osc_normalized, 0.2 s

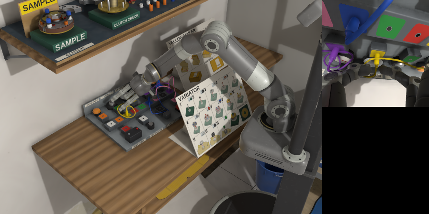R 797 14 934, 61 -9 -79, 14 99 -1, 17, tips 0 -21 157, 30 125 157, 0 19 160, -30 125 157. Base. Camera -122 1311 2116, 39 -68 -63, -87 -49 -1

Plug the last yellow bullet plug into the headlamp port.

[-0.060, -0.036, 0.049, 0.003, 0.010, -0.112, 0.79, 0.000, 0.006, 0.002, 0.000, -0.027, 0.037, 0.000, 0.000, 0.000, 0.000, 0.000, 0.000, 0.000, 0.000, 0.000]
